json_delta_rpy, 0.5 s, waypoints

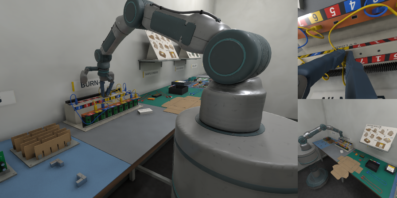R 772 -201 928, 18 -10 -98, 51 86 1, 8. Base. Camera -19 468 1177, 54 -80 -27, -83 -56 0

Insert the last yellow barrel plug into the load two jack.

{"arm": {"position": {"x": -0.1, "y": 0.1, "z": -5.0}, "rotation": {"roll": 0.8, "pitch": 1.0, "yaw": 0.0}, "grip": 0.22}, "base": {"forward": 0.0, "left": 0.1, "turn_left": 0.0}}
